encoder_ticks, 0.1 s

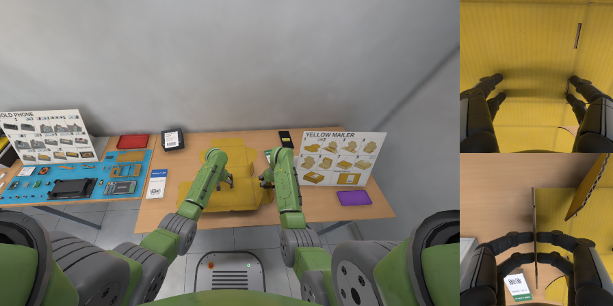R joints 1 -8 34 71 140 119 46, 468 -200 51, 0 0 -100, -5 100 0, 0, tips 19 -9 128, 18 6 127, -18 6 127, -18 -9 128. L joints -19 6 21 63 35 -109 -33, 488 55 16, 1 0 -100, -5 100 0, 108, tips 18 62 146, 18 -63 147, -18 -62 146, -18 62 147. Torso joints 798. Base. Head 0 55. Camera 100 0 855, 57 0 -82, 0 -100 0
2054,1954,2433,2857,3639,3403,2574,0,19,-9,128,18,6,127,-18,6,127,-18,-9,128,1829,2115,2286,2766,2444,812,1668,108,18,62,146,18,-63,147,-18,-62,146,-18,62,147,798,0,0,2048,2048,2674

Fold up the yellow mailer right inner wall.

2055,1959,2434,2852,3638,3406,2571,0,19,-6,127,18,2,125,-18,2,125,-18,-3,125,1828,2124,2269,2750,2433,838,1659,109,18,62,146,18,-63,148,-18,-62,147,-18,51,149,798,0,0,2048,2048,2674
